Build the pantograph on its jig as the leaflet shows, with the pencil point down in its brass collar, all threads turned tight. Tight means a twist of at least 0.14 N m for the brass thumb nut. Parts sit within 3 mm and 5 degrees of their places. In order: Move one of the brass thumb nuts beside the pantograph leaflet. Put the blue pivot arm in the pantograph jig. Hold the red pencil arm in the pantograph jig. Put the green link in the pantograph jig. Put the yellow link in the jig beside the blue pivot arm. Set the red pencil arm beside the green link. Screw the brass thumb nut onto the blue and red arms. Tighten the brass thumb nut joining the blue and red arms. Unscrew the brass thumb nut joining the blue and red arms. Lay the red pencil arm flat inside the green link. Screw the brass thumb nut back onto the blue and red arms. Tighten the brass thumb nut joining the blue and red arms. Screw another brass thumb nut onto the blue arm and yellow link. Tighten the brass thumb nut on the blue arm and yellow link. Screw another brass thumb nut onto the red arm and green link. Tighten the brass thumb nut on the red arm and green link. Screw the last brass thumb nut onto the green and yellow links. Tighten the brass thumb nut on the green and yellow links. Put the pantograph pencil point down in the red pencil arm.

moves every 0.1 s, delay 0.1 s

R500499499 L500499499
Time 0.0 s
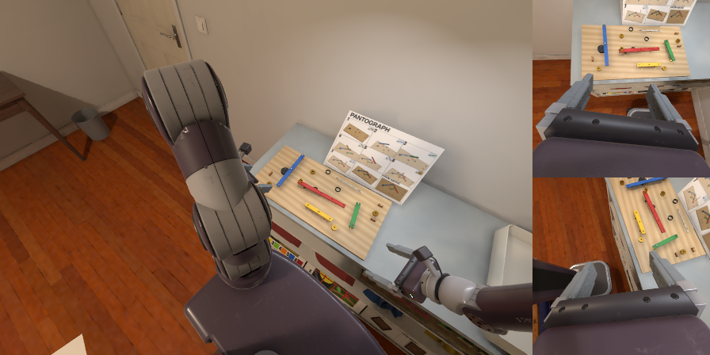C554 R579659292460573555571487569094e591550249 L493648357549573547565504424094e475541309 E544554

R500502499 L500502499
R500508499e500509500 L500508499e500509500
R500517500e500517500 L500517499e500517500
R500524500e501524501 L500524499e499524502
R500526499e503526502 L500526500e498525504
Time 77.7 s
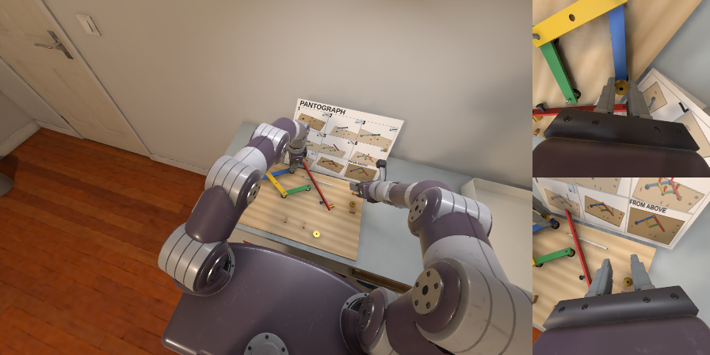C557 R587682360487579560598501519034e574584284 L527699395499600501503499600023e502604343 E519557

L499500500501558500500
L499500500501558500500
L500500500501558499500
L500500500500557499500
L500500500500554500500
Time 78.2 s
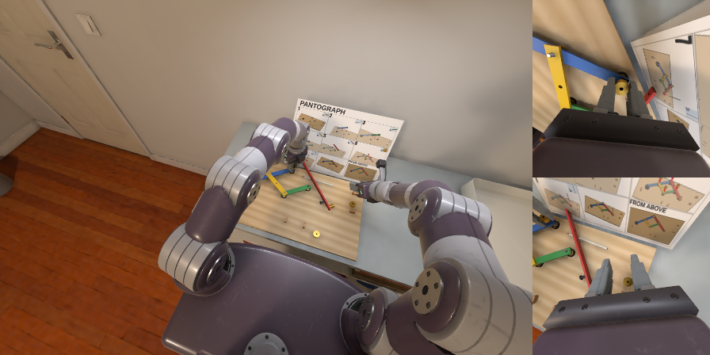C557 R587682360487579560598501519034e574584284 L527699395499600501588500547023e502603343 E519557

L500500499501539500500
L500500499501521499510
L500500499500508499500
hold
hold
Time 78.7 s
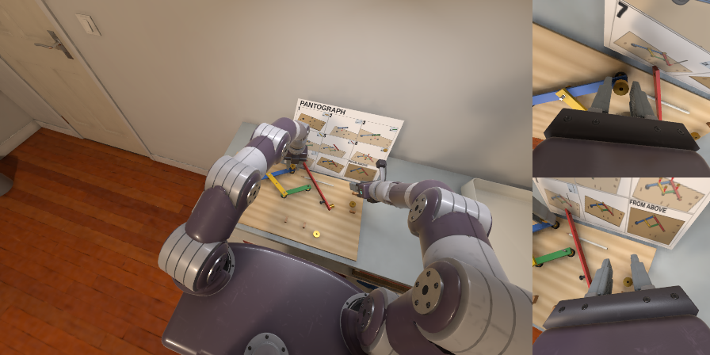C557 R587682360487579560598501519034e574584284 L528700395499600501600501490033e502603343 E519557

L499498499500496500500
L499498499500477500500
L499498500500456500500
L499499500500445500500
L499499499500442500500
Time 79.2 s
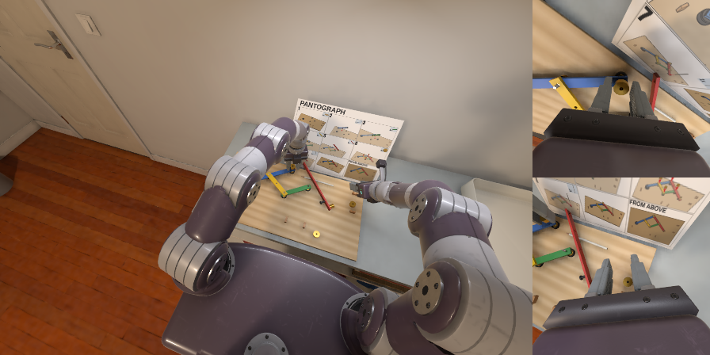C557 R587682360487579560598501519034e574584284 L528699395500600501598500522033e502603343 E519557

L499499499500442500500
L500498499500442500500
L499498499500443500500
L499498499500442500500
L499499499500442500500
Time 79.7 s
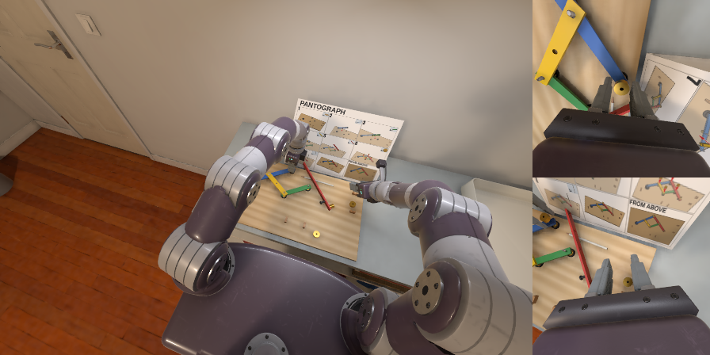C557 R587682360487579560598501519034e574584284 L528699395500600502531498595033e502602343 E519557

L500499499500442500500
L500499499499443500500
L499499499499443500500
L499499499500443500500
L499499499501442500500
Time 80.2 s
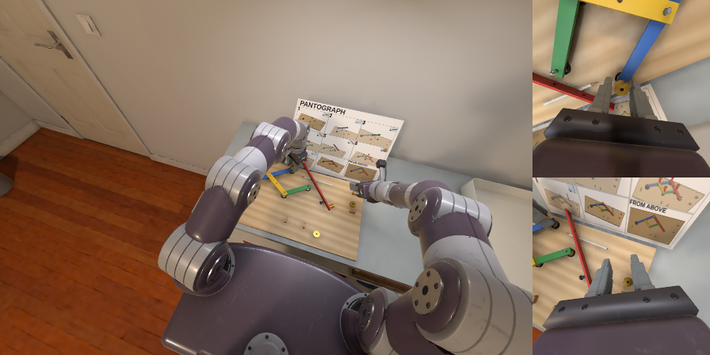C557 R587682360487579560598501519034e574584284 L527699395499600501433499574033e502603343 E519557

L500499499500442500500
L499499499500442499500
L499499500500443499500
L499499500500443500500
L499499499500442500500
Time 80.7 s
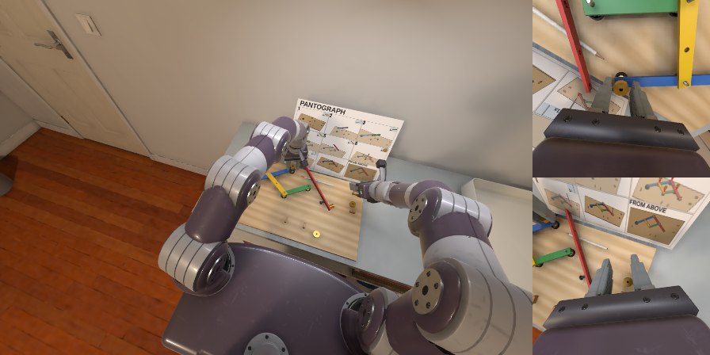C557 R587682360487579560598501519034e574584284 L527699395500600502402500480033e502602343 E519557

L500499499500442500500
L500499499500443500500
L499499499500443500500
L499499499500443500500
L499499499500442500500
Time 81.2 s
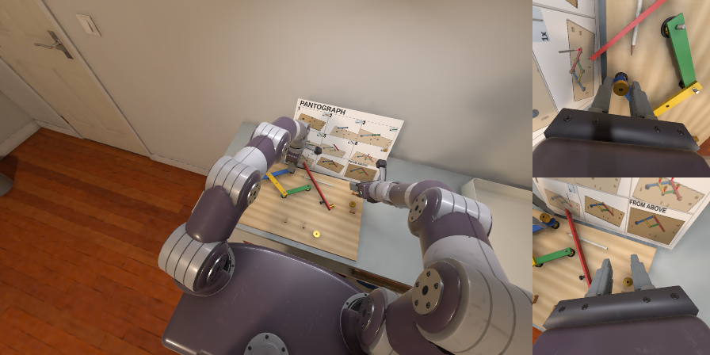C557 R587682360487579560598501519034e574584284 L527699395499600501468501405033e502603343 E519557

L500499499501442500500
L500499499501445500500
L499499499500461500500
L499499499500479500467
hold
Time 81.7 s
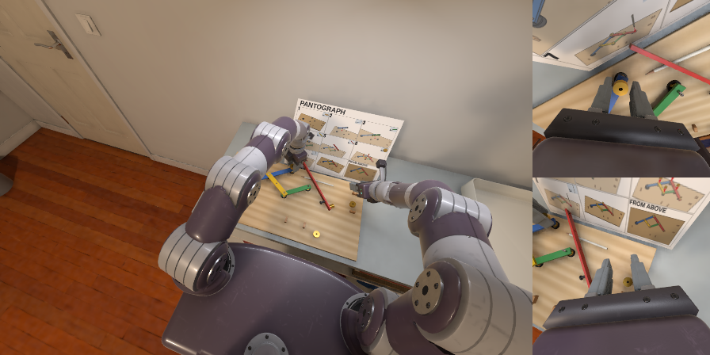C557 R587682360487579560598501519034e574584284 L527699395499600501558502419033e502603343 E519557

hold
hold
hold
hold
L499499499500523500500
L499499499500546500500
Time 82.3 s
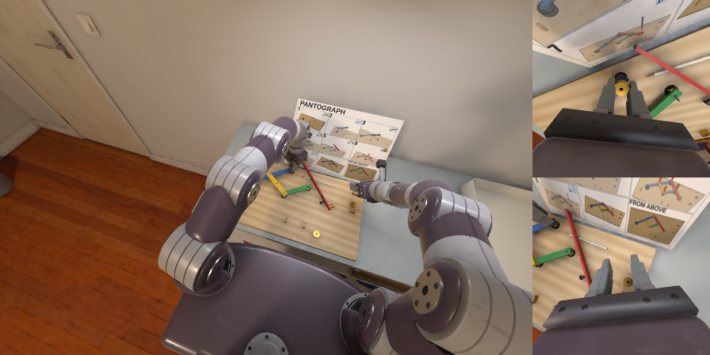C557 R587682360487579560598501519034e574584284 L527699395499600501561502421023e502602343 E519557

L499499499500557500500
L499499499500557499500e499504499
L499499499500557499500
L499499499500558500500
L500499499500558500500
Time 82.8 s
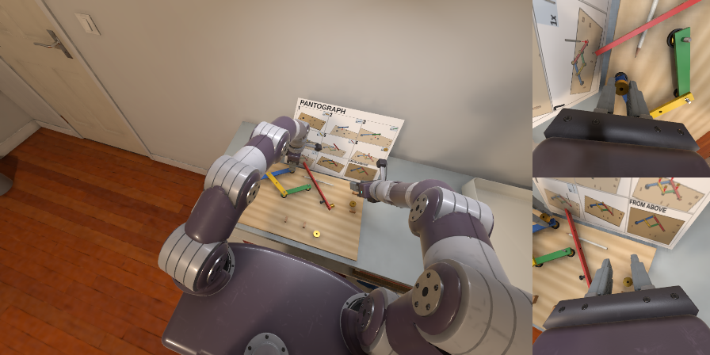C557 R587681360487579560598501519034e574583284 L527698395499600501465501406023e501602343 E519557

L500499500500558500500
L500499500500558500500
L499499499500557500500
L499499499500557500500
L499499499500558499500
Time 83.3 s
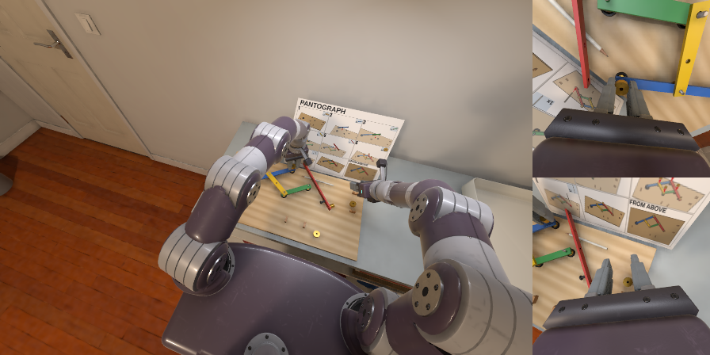C557 R587682360487579560598501519034e574583284 L527698395499600501401499483023e502602343 E519557

L499499499500558499500
L499499499501557500500
L500499499501558500500
L500499499500558500500
L499499499500557500500
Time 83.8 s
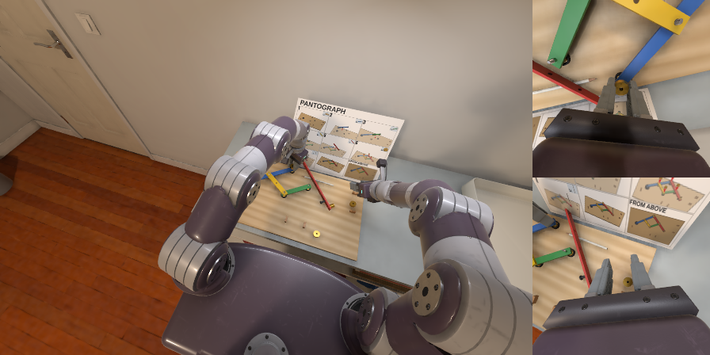C557 R587682360487579560598501519034e574583284 L528698395499600502436498577023e502602343 E519557

L499499499500557500500
L499499499500558500500
L499499499500558500500
L499499499501558500500
L499499499501558500500
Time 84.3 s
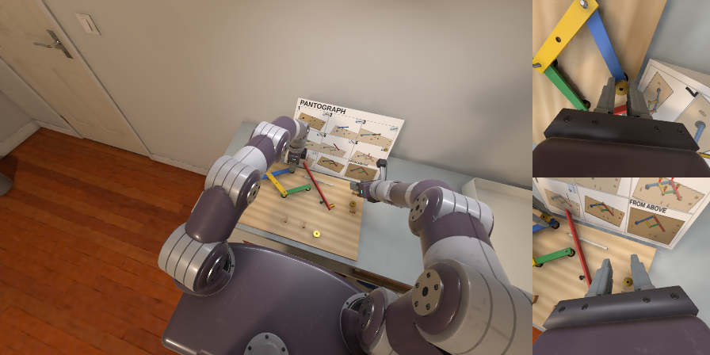C557 R587682360487579560598501519034e574583284 L527698395499600501534499594023e502602343 E519557

L500499499500558500500
L500499500500557500500
L499499500500557500500
L499499499501554500500
L499499499501539500500
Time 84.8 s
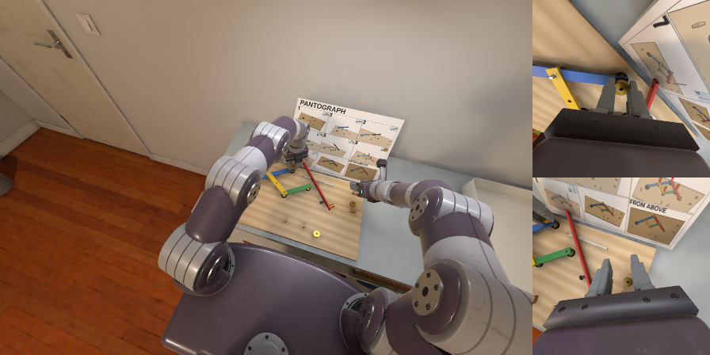C557 R587682360487579560598501519034e574583284 L527698395499600501598501519023e502602343 E519557

L499499499500521500510
L499499499500508500500
hold
L500499499500500500500
L500498499500496500500
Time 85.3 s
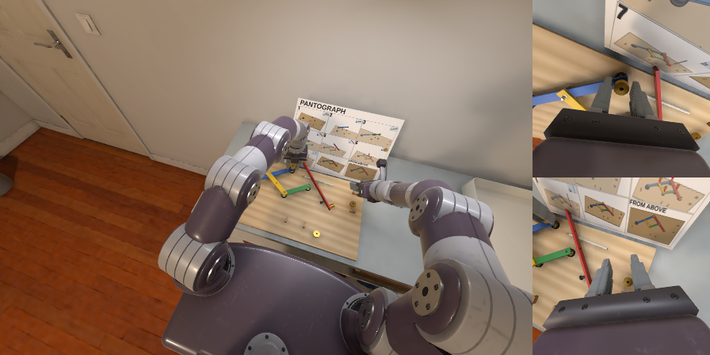C557 R587682360487579560598501519034e574583284 L527698395499600502600501490033e502602343 E519557

L499499499500477500500
L499499499500456499500
L499499499500445499500
L499498499500442500500
L499498499500442500500
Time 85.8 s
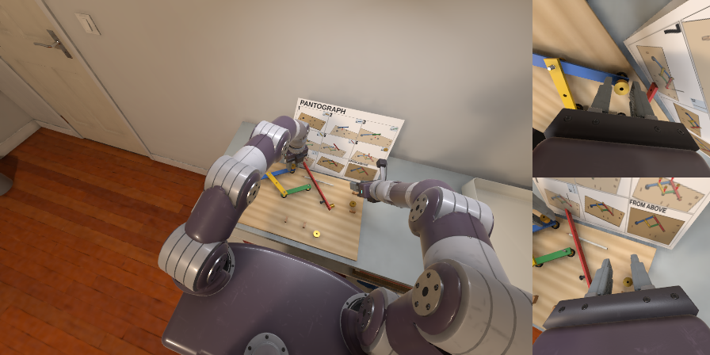C557 R587682360487579560598501519034e574583284 L527698395500600502586499551033e502602343 E519557

L500499499500443500500
L500499499500443500500
L500499499500442500500
L499499499500442500500
L499499499499442500500
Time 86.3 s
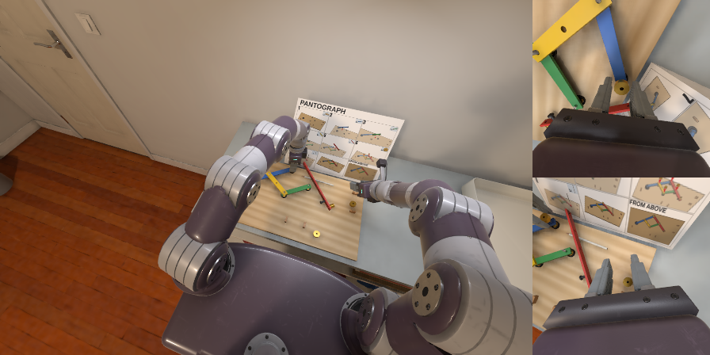C557 R587682360487579560598501519034e574583284 L528698395499600502500498600033e502601343 E519557

L499499499500442499500
L499499499500443499500
L499499499500443500500
L499499499500442500500
L500499499500442500500
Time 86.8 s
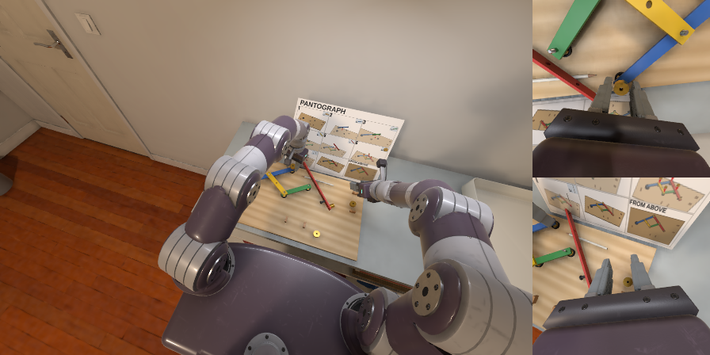C557 R587682360487579560598501519034e574583284 L527698395499600502413498550033e502601343 E519557

L500499499500443500500
L499499499500443499500
L499499499500443499500
L499499499500442500500
L499499499500442500500
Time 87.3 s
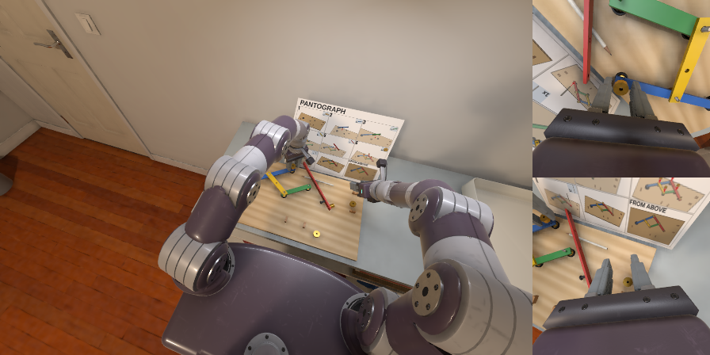C557 R587682360487579560598501519034e574583284 L527698395499600502413500451033e502601343 E519557

L499499499500442500500
L500499499500442499500
Re500500501 L500499499500443499500e499505499
L499499500500443500500
L499499500500443500500
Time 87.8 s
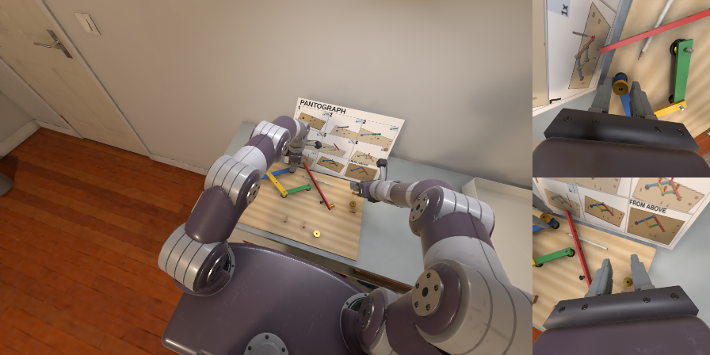C557 R587681360487579560598501519034e574582284 L527698395499600501499501400033e502601343 E519557

L500498500500445500500
L499499499500461500500
L499499499500479500467
L499499499501492500500
hold
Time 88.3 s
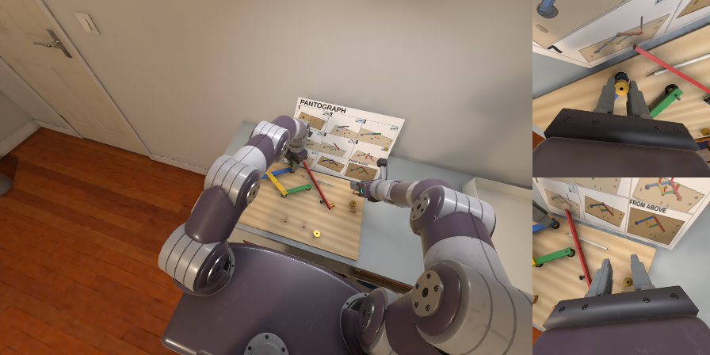C557 R587681360487579560598501519034e574582284 L527697395499600501563501423024e501602343 E519557

hold
hold
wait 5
L499499499500523500500
L499499499500546500500
L499499499500557500500
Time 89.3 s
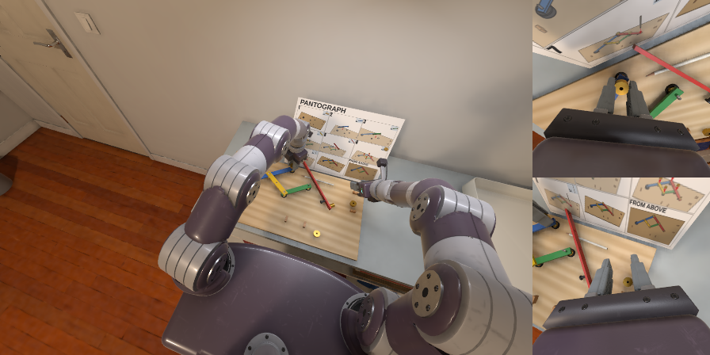C557 R587681360487579560598501519034e574582284 L527697395499600502554502416023e502601343 E519557

L499499499500558500500
L499499499500558500500
L499499499500557500500
L499499499500557500500
L499499499500558500500
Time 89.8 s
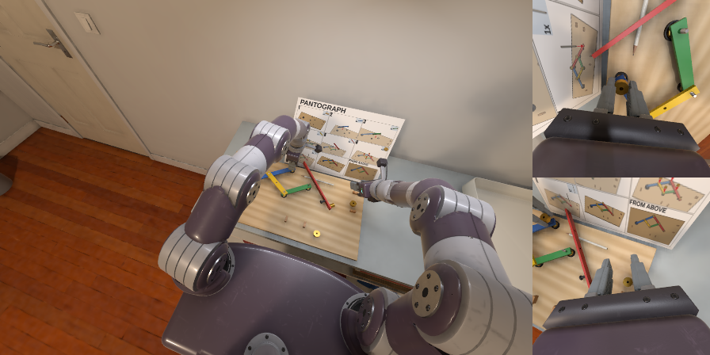C557 R587681360487579560598501519034e574582284 L527697395499600502455501411023e502601343 E519557

L499499499500558500500
L500499499500558500500
L500499500500557500500
L499499499500558499500
L499499499500558499500
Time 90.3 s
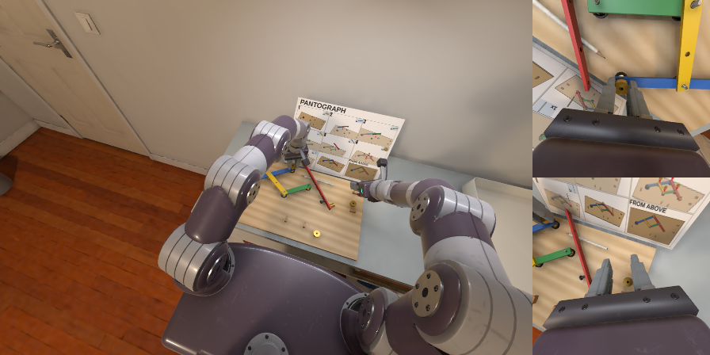C557 R587681360487579560598501519034e574582284 L527697395499600502400499493023e502601343 E519557

L499499499500557500500
L499499499500557500500
L499499499500558500500
L499499499501558501500
L499499499501558500500
